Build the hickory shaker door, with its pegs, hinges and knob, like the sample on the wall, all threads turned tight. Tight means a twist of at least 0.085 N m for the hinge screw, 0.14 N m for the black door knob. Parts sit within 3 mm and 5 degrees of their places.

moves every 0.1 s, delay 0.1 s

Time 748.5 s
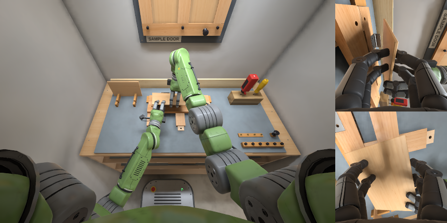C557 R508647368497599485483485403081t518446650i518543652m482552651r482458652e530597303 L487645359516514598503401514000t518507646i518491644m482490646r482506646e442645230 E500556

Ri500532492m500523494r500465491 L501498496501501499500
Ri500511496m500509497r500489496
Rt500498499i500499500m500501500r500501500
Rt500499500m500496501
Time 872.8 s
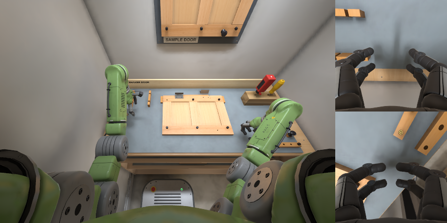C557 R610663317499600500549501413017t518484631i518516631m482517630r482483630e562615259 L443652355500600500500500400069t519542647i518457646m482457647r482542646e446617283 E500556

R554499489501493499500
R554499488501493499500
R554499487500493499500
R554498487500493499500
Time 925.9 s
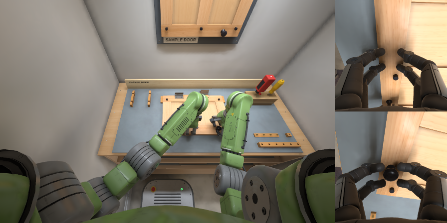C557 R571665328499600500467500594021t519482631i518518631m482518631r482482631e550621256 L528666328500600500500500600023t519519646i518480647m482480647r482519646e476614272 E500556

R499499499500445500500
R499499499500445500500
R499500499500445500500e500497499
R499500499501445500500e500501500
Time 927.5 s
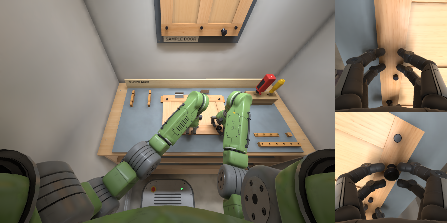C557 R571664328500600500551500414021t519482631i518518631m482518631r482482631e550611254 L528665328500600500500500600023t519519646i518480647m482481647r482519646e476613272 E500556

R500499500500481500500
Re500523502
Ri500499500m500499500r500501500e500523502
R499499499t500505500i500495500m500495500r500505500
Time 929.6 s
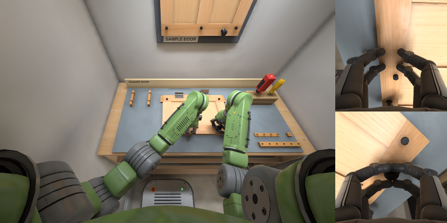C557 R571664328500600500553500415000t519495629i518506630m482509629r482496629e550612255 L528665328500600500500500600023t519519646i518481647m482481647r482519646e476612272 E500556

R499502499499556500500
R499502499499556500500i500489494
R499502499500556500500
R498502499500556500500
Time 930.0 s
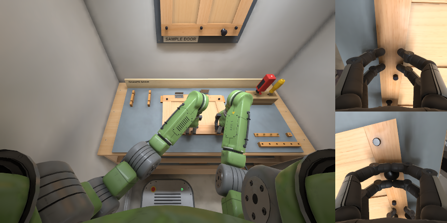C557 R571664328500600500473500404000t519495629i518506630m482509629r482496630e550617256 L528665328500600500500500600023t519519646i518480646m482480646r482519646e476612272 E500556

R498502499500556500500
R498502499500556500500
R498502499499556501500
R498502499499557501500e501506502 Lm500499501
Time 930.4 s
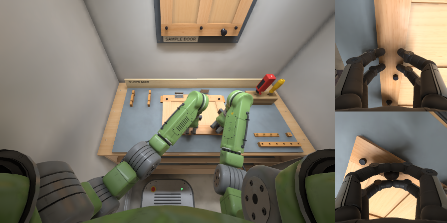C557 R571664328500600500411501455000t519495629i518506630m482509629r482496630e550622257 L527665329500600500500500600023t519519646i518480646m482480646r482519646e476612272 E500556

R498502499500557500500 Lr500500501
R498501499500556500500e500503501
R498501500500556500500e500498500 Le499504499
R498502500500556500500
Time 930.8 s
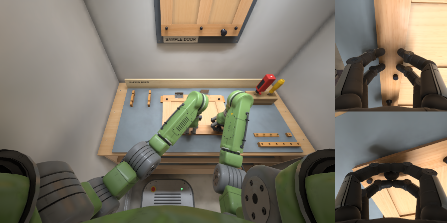C557 R571664328500600500407500537000t519495629i518506630m482509629r482496630e551624257 L527666329500600500500500600023t519519646i518480647m482480647r482519647e476613272 E500556

R498501500500556500500e500503501 Li500498501
R498501500500556500500e500500500
R499502500500556500500e500500500 Lr500501500
R499501500500556501500e500502501
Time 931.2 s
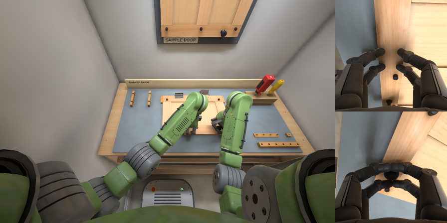C557 R571665328500600500465500594000t519495629i518506630m482509629r482496630e551625257 L527666329500600500500500600023t519519646i518480647m482480647r482519647e476614272 E500556

R499501500500556500500e500502501
R499501500500556500500e500501500
R499501500500542500500
R499501500500519500500
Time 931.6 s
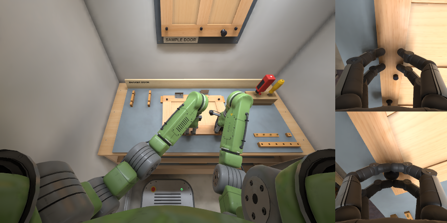C557 R571664328500600500544500590000t519495629i518506630m482509629r482496630e551625257 L527666329500600500500500600023t519519646i518480647m482480647r482519647e476614272 E500556

Lm500499500
hold
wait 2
Rt500503498i500492495m500494496r500507495
Rt500496500i500501498m500501499r500498499
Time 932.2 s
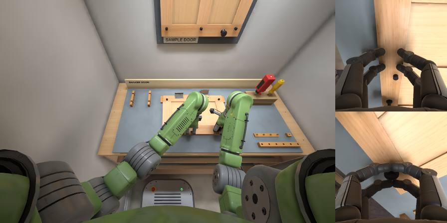C557 R571664328500600500552500586000t519495629i518506630m482509629r482496630e551625258 L527666329500600500500500600023t519519646i518480647m482480646r482519647e476614272 E500556

Rt500489501i500510500m500508500r500488500
Rt500488502i500513501m500510501r500486501 Lm500500501
Ri500514502m500512503r500484503
R500499502i500515503m500512504r500490502
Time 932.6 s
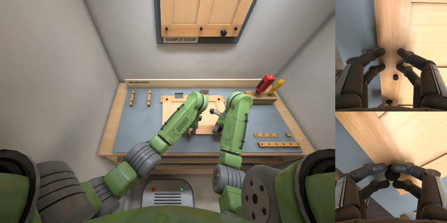C557 R571665328500600500552500585009t519484630i518509628m482511627r482486629e551626257 L528666329500600500500500600023t519519646i518481646m482481647r482520647e476614272 E500556

Ri500515503m500512504r500497501
Ri500512503m500511504
Ri500500501m500501501r500501500
Ri500496500m500497500r500501500 Lm500499500
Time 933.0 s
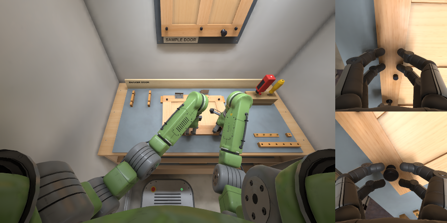C557 R571665328500600500552500586025t519482631i518523631m482522631r482480631e551626257 L528666328501600500500500600023t519519646i518480647m482480647r482520647e476614272 E500556

R499499498500486500500m500496499
R499499499500463500500i500497499m500497499
R499500500500449500500
R499500500500445500500
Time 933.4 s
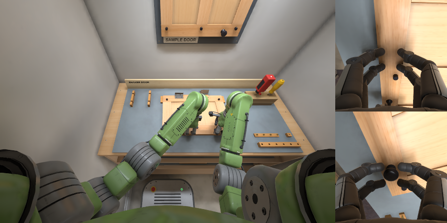C557 R571665328500600500518500598022t519482631i518519631m482519631r482481631e551624257 L527666328500600500500500600023t519519646i518480647m482480647r482520647e476614272 E500556

R499500499500445500500 Li500499501
R499500499500445500500 Lm500500501
R500499499500445500500
R500499500501445500500 Lr500499500
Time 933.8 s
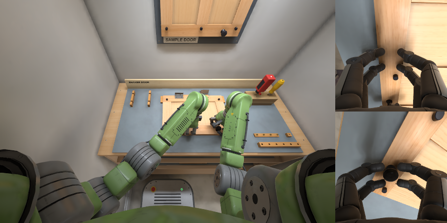C557 R571665328500600500439500580021t519482631i518519630m482519631r482481631e550621256 L528666328500600500500500600023t519519646i518480647m482480647r482520647e476614272 E500556

R499500500500445500500
R499500499500444500500 Lr500499500
R499499499500444500500e500497499 Li500499501
R500499499500445500500e500500500
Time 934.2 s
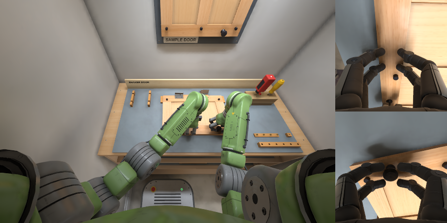C557 R571665328500600500400500508021t519482631i518519630m482519631r482481631e550617256 L528666328500600500500500600023t519519646i518480647m482481647r482519647e476614272 E500556

R500499500500445500500e500501500 Lm500499500
R499500500501445500500e500501500 Lm500499500
R499500499501445500500 Lr500501500
R499499499500445500500e500500500 Le499501499
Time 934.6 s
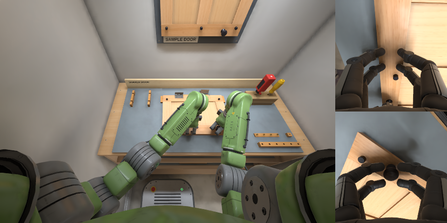C557 R571665328500600500427500432021t519482631i518519630m482519631r482481631e550617256 L527665328500600500500500600023t519519646i518480647m482480647r482519647e476613272 E500556

R499499499500445500500e500502501
R499500500500444500500e500501500
R500499500500444500500e500500500
R500499499501445500500e500501500
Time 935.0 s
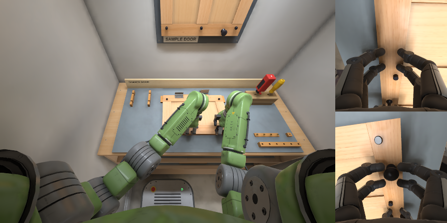C557 R571665328500600499502499400021t519482631i518519630m482519631r482481631e550616256 L528665328500600500500500600023t519519646i518480647m482480647r482519646e476613272 E500556

R499500499501445500500e500500499
R499500499500445500500e500500500
R499500499500459500500
R499499500500482500500 Lm500500501
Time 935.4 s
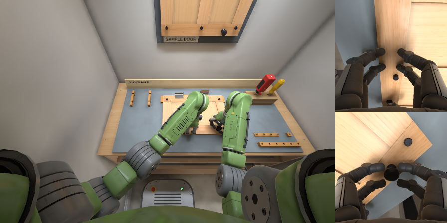C557 R571665328500600500574500432021t519482631i518519630m482519631r482481631e550616255 L528665328500600500500500600023t519519646i518480647m482480647r482519646e476613272 E500556

R500499500 Lm500500501
Rm500499500r500501500 Lm500500501
Rt500504500i500495500m500495500r500505500 Lm500499500
Rm500495500r500505500 Lm500499500
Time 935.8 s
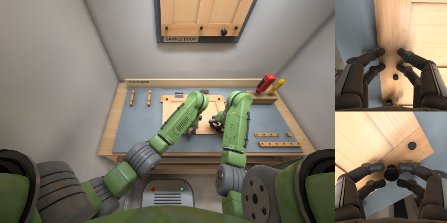C557 R571664328500600500579500439021t519482631i518519630m482518631r482481631e550616256 L528665328500600500500500600023t519519646i518480647m482481647r482520646e476613272 E500556

Rt500504500i500495500m500495500r500505500 Lm500499500
Rt500503500i500495500m500495500r500505500 Lm500499500
Rt500503500i500495500m500495500r500505500 Lm500500501
Rt500503500i500495500m500500499r500505500 Lm500500501
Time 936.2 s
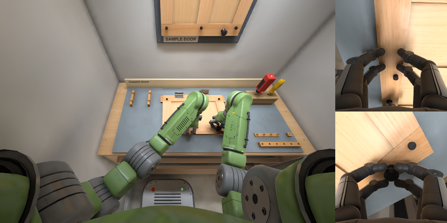C557 R571664328500600500579500438010t519487631i518513630m482513631r482488631e550616256 L527665328500600500500500600023t519519646i518480647m482480647r482520646e476613272 E500556

Rt500504499i500495500m500501499r500506499 Lm500500501
Rt499504499i500495499r500506499 Lm500499500
Rt499504500i500494499r500506499
R499500499t500504500i500494499
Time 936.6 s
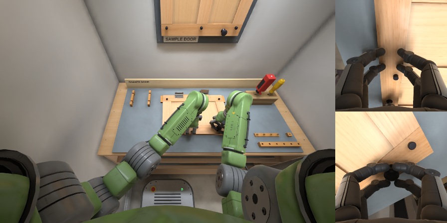C557 R571664328500600500579500438004t518491631i518510631m482513631r482491632e550616256 L528665328500600500500500600023t519519646i518481647m482481647r482520646e476613272 E500556

Rt500505500
R499501499500499500500t500501499i500497498m500498500r500503498
Rt500503497i500492495m500494497r500508495
Rt500506495i500488492m500490495r500512492
Rt500507495i500486492m500489494r500513492
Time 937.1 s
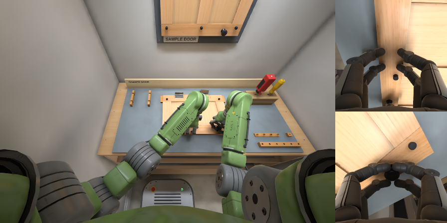C557 R571664328500600500579500439002t518492631i518510632m482513630r482492632e550616256 L528665328500600500500500600023t519519646i518480647m482480647r482520646e476613272 E500556

hold
R500500499500515500500m500491496 Li500499500
R499501499500537500500
R499502499500551500500i500490495
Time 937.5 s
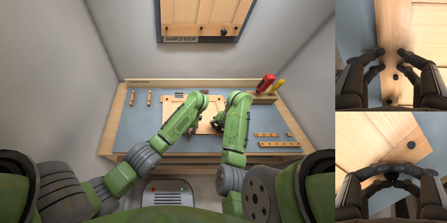C557 R571664328500600500577500437000t518495629i518507630m482509629r482495630e550616256 L528665328500600500500500600023t519519646i518480647m482480646r482520646e476613272 E500556

R499502499500556500500t500505498 Lr500500501
R499502499499557500500 Lm500500501
R499502499499556500500 Li500500501
R499502499500556500500r500509495
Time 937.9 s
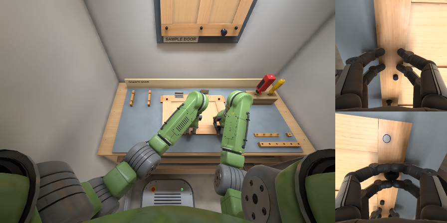C557 R571664328500600500514500401000t519494629i518506630m482509629r482496629e551620257 L528665328500600500500500600023t519519646i518480646m482480646r482519646e476613272 E500556

R499502499500556500500
R499502499500556500500e500503501
R498502499500556501500
R498502499500556501500e501502501
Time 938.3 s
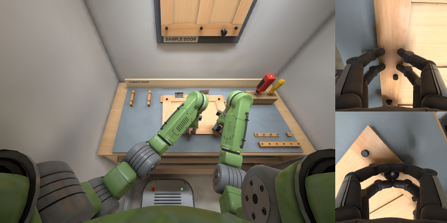C557 R571664328501600500428501430000t519494629i518506630m482509629r482497629e551624257 L528666328501600500500500600023t519519646i518480647m482480647r482519647e476613272 E500556

R498502499499557500500e500499500 Le500507500
R498502500499557500500e500499501 Lm500500499
R498502500500556500500e500501499
R498502500500556500500
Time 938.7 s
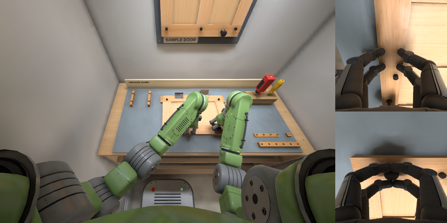C557 R571665328500600500400500507000t519494629i518505630m482509629r482497629e551624258 L527666329500600500500500600023t519519646i518480647m482481647r482519647e476614272 E500556

R498502500500556501500e500503500 Lr500500499
R498502500500556501500e500500499
R499502500500556500500e500500500 Lm500500501
R499502500500556500500e500502500
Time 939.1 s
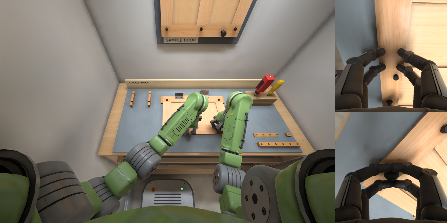C557 R571665328499600500430500572000t519494629i518505630m482509629r482497629e551625258 L527667329500600500500500600022t519519646i518481646m482481646r482520646e476615272 E500556

R499502500500556500500e500503501
R499502500500556500500e500502501
R499502500500556500500e500501501
R499502500500542500500e500500500
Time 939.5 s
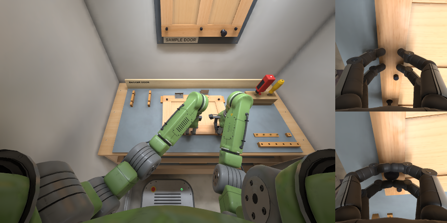C557 R571665328500600500517500599000t519494629i518505630m482509629r482497629e551625258 L528666329500600500500500600022t519519646i518481646m482481646r482519646e476614272 E500556

R499501500500519500500
Li500498501
hold
hold
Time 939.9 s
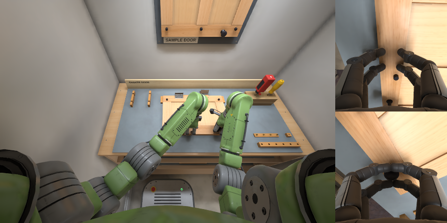C557 R571665328500600501551500586000t519494629i518505630m482509629r482497629e551625257 L527666328500600500500500600022t519519646i518481646m482481646r482519646e476614272 E500556

hold
Rt500503498i500493496m500494497r500506496
Rt500497500i500502498m500500499r500497499
Rt500490501i500510500m500507501r500488501 Lm500499501r500500501
Rt500488502i500513501m500509501r500485501
Rt500488502i500514502m500511502r500484502 Li500498501
R499500500t500495501m500505502r500488502
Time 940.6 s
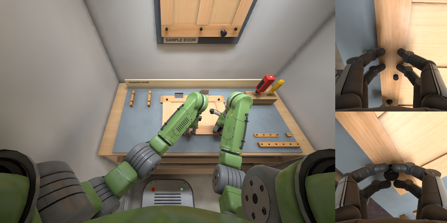C557 R571665328500600500551500586010t519486630i518512629m482514629r482489629e551625257 L527666328500600500500500600023t519519646i518481647m482480647r482519646e476614272 E500556

Rt500499500i500502500m500502501r500497501 Li500498501
hold
R500500499500486500500i500499500r500502500 Lr500501500
R500500499500464500500
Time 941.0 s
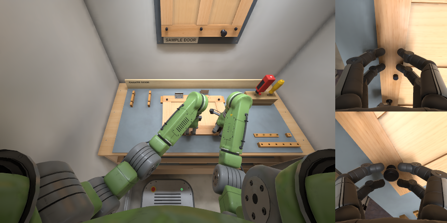C557 R571666328500600500552500586022t519481631i518519630m482519631r482480631e551626257 L528666328500600500500500600023t519519646i518480647m482480647r482519647e476614272 E500556

R500499500500449500500r500501500
R500499500500445500500
R499500499500445500500
R499500499501444500500
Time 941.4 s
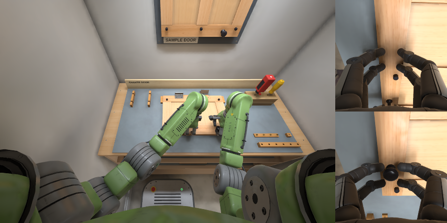C557 R571666328499600500487500599021t519481630i518519630m482519631r482481631e551622257 L528666328500600500500500600023t519519646i518480647m482480647r482519647e476614272 E500556

R499500500501444500500
R500499500500445499500
R500499499500445499500
R499500500500445500500e500497500 Lm500501500
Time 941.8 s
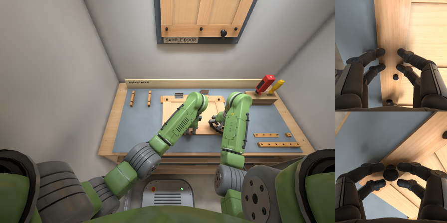C557 R571666328500600500418500557021t519481631i518519630m482519631r482481631e550619256 L527666328500600500500500600023t519519646i518480647m482480647r482519646e476614272 E500556

R499500500500445500500 Lm500501500
R499499500500445500500e500499500 Lm500501500
R500499499500445500500e500501500 Lm500501500
R500500499500444500500e500501500 Lm500501500
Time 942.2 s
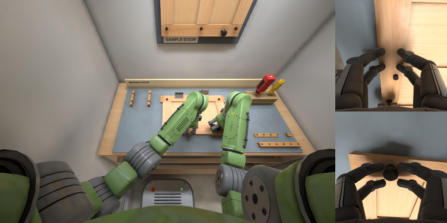C557 R571665328500600500403500477021t519481631i518519630m482519631r482481631e550617256 L527666328500600500500500600023t519519646i518481647m482480647r482519646e476614272 E500556

R500500499500444500500 Lm500501500
R499500499500445500500e500501500 Lm500501500e499501499
R499499500501445500500e500503500 Lm500501500
R499499500501445500500e500500500 Lm500501500
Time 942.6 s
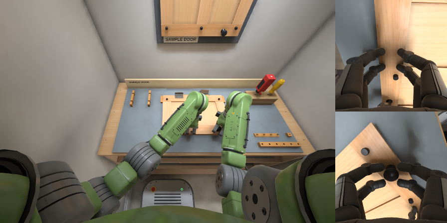C557 R571665328500600499443500418021t519481631i518519630m482519631r482481631e550616256 L527666328500600500500500600023t519519646i518481647m482480647r482519646e476614272 E500556

R500499499500445500500e500500500 Lm500501500
R500500499500444500500 Lm500501500
R500500499500444500500 Lm500501500
R499500499500445500500 Lm500501500
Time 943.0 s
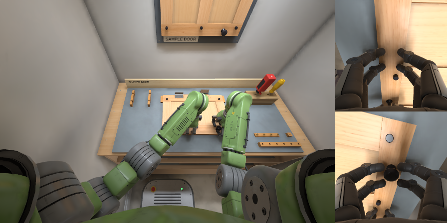C557 R571665328500600500533500406021t519481631i518519630m482519631r482481631e550616255 L527665328500600500500500600023t519519646i518481647m482480647r482519646e476613272 E500556

R499499500501460500500 Lm500501500
R499499500501482500500 Lm500501500
Lm500501500r500500501
Rm500499500r500501500 Lm500501500
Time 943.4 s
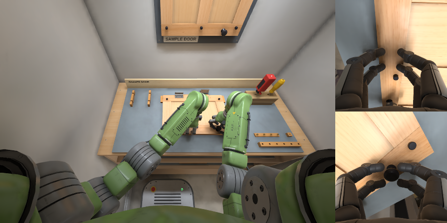C557 R571665328500600500579500439021t519481631i518519630m482519631r482481631e550613255 L528665328500600500500500600023t519519646i518481647m482480647r482520646e476613272 E500556

Rt500505500i500495500m500495500r500505500 Lm500501500
Lm500500501
Ri500495500m500495500r500505500 Lm500499500
Rt500503500i500495500m500495500r500505500
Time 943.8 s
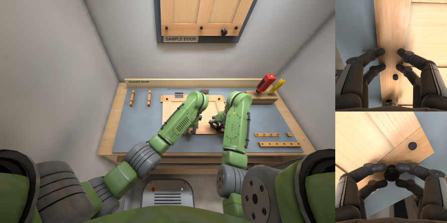C557 R571665328500600500579500439013t519486630i518515631m482515631r482485631e550613255 L527665328500600500500500600023t519519646i518480647m482481647r482519647e476613272 E500556

Rt500503500i500495500m500495500r500505500 Lr500501500
Rt500503500i500495500m500499500r500505500
Rt500504500i500501500m500500499r500500499 Lr500502500
Rt500504500r500500499
Rt500499500i500498499m500498499r500502499
